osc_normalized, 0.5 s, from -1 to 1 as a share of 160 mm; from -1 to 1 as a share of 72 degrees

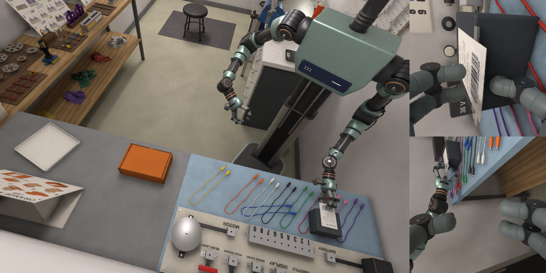R 316 -194 1036, 20 87 -45, 9 -47 -88, 40, tips 0 -29 130, 12 28 131, -12 28 131. L 400 392 922, 84 44 -31, -28 -14 -95, 22, tips 0 20 130, 12 -19 131, -12 -19 130. Base. Camera 1068 6 1914, -49 -29 -83, -63 77 10

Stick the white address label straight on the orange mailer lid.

[0.000, 0.000, 0.000, 0.000, 0.000, 0.000, 0.37, 0.000, 0.000, 0.000, 0.000, 0.000, 0.000, 0.000, 0.000, 0.000, 0.000, 0.000, 0.000, 0.000, 0.000, 0.000, 0.91, 0.000, -0.034, 0.000, 0.000, 0.047, 0.000, 0.000, 0.047, 0.000, 0.000, 0.000, 0.000]
